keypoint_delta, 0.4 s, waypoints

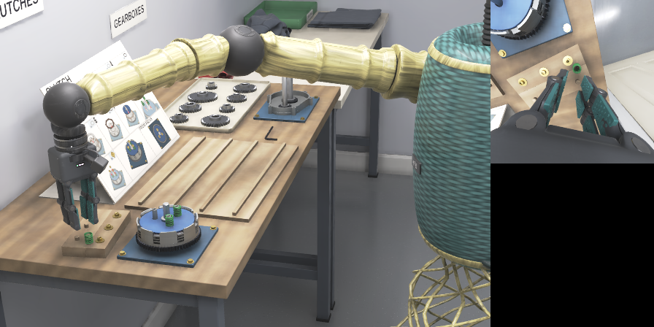R -353 718 1459, 0 100 1, -78 0 -63, 27. Base. Camera 793, -1 39 92, 100 3 0

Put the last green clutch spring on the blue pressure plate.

R508524491498499498498499498 B500500500
